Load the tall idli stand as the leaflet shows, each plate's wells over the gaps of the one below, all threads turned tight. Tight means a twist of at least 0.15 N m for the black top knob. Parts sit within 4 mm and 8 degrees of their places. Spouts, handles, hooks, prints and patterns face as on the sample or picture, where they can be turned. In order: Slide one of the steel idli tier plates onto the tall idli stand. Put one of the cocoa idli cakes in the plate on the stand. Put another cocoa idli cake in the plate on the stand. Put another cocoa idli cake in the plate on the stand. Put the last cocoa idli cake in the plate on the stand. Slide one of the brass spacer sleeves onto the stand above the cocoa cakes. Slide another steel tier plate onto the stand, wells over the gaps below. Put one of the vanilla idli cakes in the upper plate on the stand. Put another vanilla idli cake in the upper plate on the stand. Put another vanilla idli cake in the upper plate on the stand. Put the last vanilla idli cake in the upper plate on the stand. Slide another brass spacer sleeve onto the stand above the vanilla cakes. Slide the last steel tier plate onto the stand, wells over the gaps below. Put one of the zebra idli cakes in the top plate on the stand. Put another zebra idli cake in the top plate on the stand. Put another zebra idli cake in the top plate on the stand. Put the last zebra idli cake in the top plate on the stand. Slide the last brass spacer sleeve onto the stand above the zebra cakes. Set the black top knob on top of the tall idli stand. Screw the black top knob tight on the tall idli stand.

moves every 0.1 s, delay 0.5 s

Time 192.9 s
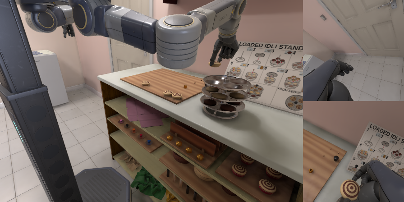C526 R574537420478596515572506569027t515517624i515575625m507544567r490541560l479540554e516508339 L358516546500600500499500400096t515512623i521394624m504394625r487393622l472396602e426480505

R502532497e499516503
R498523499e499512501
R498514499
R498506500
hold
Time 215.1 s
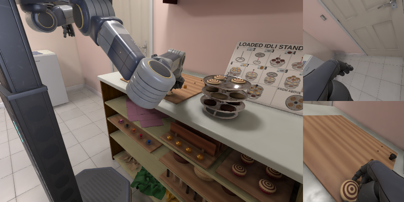C526 R524580440477597513548500588032t515513625i515576626m507543574r490540566l479539560e501532335 L358516546500600500499500400096t515512623i521394624m504394625r487393622l472396602e426480505

R499491499m500500497l500501498
R500481499m500500497r500501498
R501468499
R502458497
R507452493i500495499m500501499r500501499l500501499e512474496
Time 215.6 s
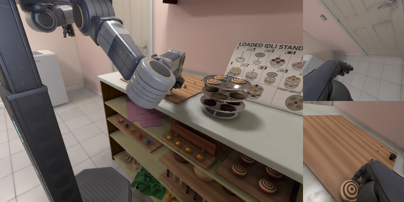C526 R524580440477597513548500588030t515514624i515574625m507544571r490540563l479539557e501532335 L358516546500600500499500400096t515512623i521394624m504394625r487393622l472396602e426480505

R513451487500500501500e510471494
R519455481499504501500t500508500i500494499e504474491
R525461475499509501500e498478489
R531468470499511501500e494483488
R535476467499511501500e494486491
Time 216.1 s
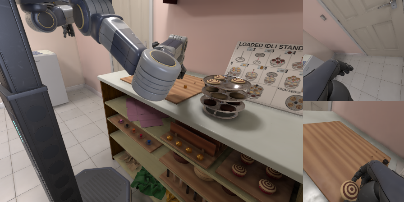C526 R525564439478597513548500588029t515514624i515573626m507544567r490541560l478540554e504526334 L358516546500600500499500400096t515512623i521394624m504394625r487393622l472396602e426480505

R537482466499511501500e493489491
R538485465499511501500e494489492
R538486464499511501500e497491496
R538486465499510501500e499491497
R538487465499510501500e502488499
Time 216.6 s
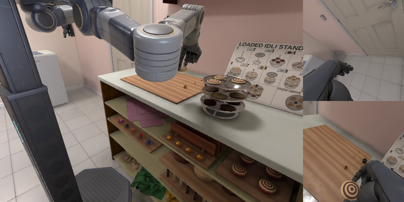C526 R537544428478597514557502582028t515516625i515573625m507544566r490541559l478541554e504513329 L358516546500600500499500400096t515512623i521394624m504394625r487393622l472396602e426480505

R537487464498510501500e503488500
R537488464498511500500e505489502
R536494466499511500500e504492502
R527513475499508500500
R517532484499504500500
